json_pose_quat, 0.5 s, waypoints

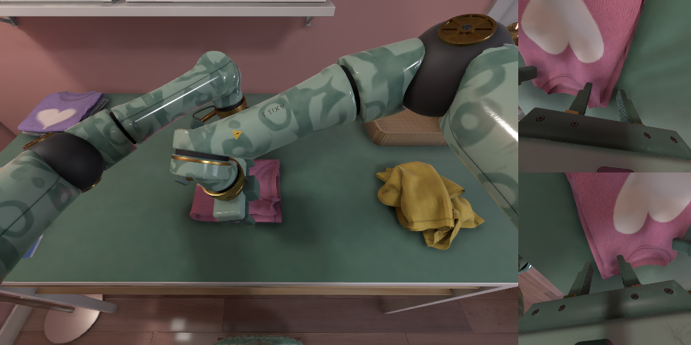R 405 21 45, 13 -26 -96, 99 1 13, 44. L 560 23 46, -12 -26 -96, 99 1 -12, 45. Base. Head 0 52. Camera 180 0 456, 62 0 -78, 0 -100 0
{"right": {"position": [0.405, 0.021, 0.045], "rotation": [0.140, 0.703, 0.695, -0.046], "gripper": 0.044}, "left": {"position": [0.560, 0.023, 0.046], "rotation": [0.049, 0.690, 0.709, -0.135], "gripper": 0.045}, "base": [0.000, 0.000, 0.000], "head": [-0.001, 0.902]}

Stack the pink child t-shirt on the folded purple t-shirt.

{"right": {"position": [0.407, 0.019, 0.022], "rotation": [0.140, 0.706, 0.693, -0.046]}, "left": {"position": [0.558, 0.020, 0.020], "rotation": [0.049, 0.691, 0.709, -0.134]}}
